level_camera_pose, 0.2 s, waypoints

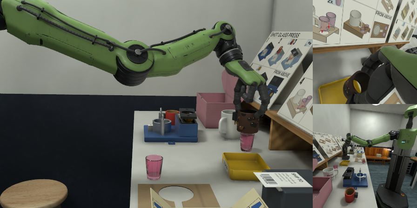R 260 206 925, 0 100 0, 65 0 -76, 51, tips 15 13 125, 24 78 125, 6 79 125, -10 43 56. Base. Camera 383, 0 21 98, 100 -2 0
R565551481500600500565500424051t500500500i500500500m500500500r500500500 B500500500

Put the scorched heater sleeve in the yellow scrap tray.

R565561481500600500564500423036t502523496i499488498m500489498
